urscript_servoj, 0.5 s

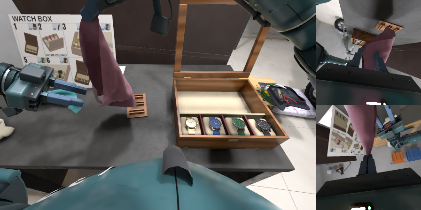R joints 97 10 -63 100 -96 62 -158, 398 170 351, 22 82 -53, -96 28 3, 2. L joints 109 100 -107 128 -43 56 121, 338 240 175, 24 -83 -51, 96 27 0, 35. Torso joints 253. Base. Head 6 49. Camera 107 8 429, 66 7 -75, 10 -100 0
servoj([1.6915, 0.1796, -1.0968, 1.7486, -1.6737, 1.0748, -2.7591]) # right
rq_move(251) # right
servoj([1.9072, 1.7524, -1.8593, 2.2427, -0.7550, 0.9718, 2.1036]) # left
rq_move(173) # left
set_torso([0.253])
set_base([0.000, 0.000, 0.0000])
set_head([0.0997, 0.8513])

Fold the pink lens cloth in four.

servoj([1.6923, 0.1610, -1.1020, 1.7121, -1.6732, 1.0692, -2.7820]) # right
rq_move(255) # right
servoj([1.8788, 1.7681, -1.8231, 2.3657, -0.8664, 0.8782, 2.2621]) # left
rq_move(188) # left
set_head([0.1010, 0.8511])
